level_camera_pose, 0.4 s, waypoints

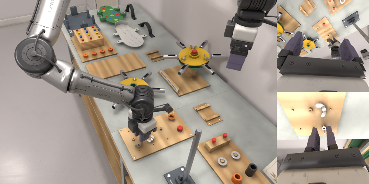R 15 687 515, 0 100 0, 57 0 -82, 20. L 281 382 567, 0 100 0, -37 0 -93, 94. Base. Camera 756, 0 68 73, 100 0 0
R504672379500600500557500418020 L570595392500600500463500407094 B500500500

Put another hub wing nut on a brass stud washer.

R504683378499600500552500415020
